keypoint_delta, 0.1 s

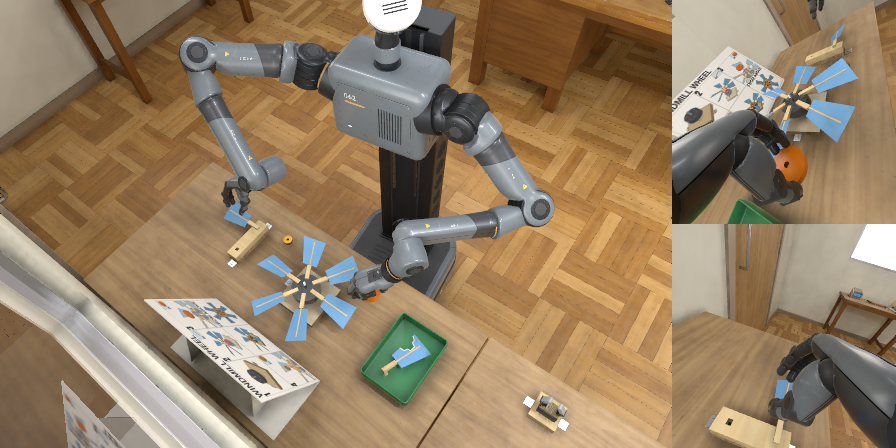R -430 1222 886, -28 93 -25, -74 -5 67, 34, tips 17 21 124, 26 72 125, 6 72 125, -13 40 67. L -36 1268 609, -2 100 1, 100 2 7, 49, tips 16 -12 124, 26 -78 125, 6 -78 124, -13 -42 57. Base. Camera 1397, -8 83 55, 99 10 0

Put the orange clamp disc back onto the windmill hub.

R500500500496500503503501497t500500500i500499500m500500500r500500499 L459490511485500504516500495t501486499i499506499m500506498r500500500 B500500500
